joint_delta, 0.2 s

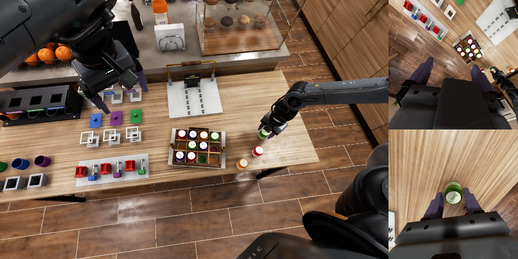R joints 65 86 -112 104 -45 -12 9, 268 -514 817, 0 0 -100, -100 -7 0, 49. L joints 127 -6 -114 70 -78 44 163, 508 -50 1244, 0 0 -100, 0 -100 0, 94. Torso joints 735. Base. Camera 207 -36 1605, 32 -24 -91, -60 -80 0

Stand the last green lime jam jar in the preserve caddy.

R500502500500502502498500 B500500500
